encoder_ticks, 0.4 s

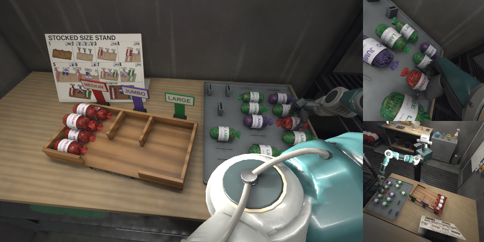R joints 65 134 -120 85 139 -11 -25, -1 -733 866, -1 0 -100, 52 -86 -1, 40, tips 15 9 125, 15 84 126, 6 44 74, -10 40 66, -21 39 59. Torso joints 692. Base. Head -55 48. Camera 94 -71 1412, 38 -54 -75, -82 -57 0
2792,3574,684,3014,3625,1925,1761,40,15,9,125,15,84,126,6,44,74,-10,40,66,-21,39,59,692,0,0,2048,1422,2594

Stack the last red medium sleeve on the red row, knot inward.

2801,3571,675,3010,3623,1929,1760,36,15,9,125,15,76,126,6,44,74,-10,40,66,-21,39,59,692,0,0,2048,1423,2594
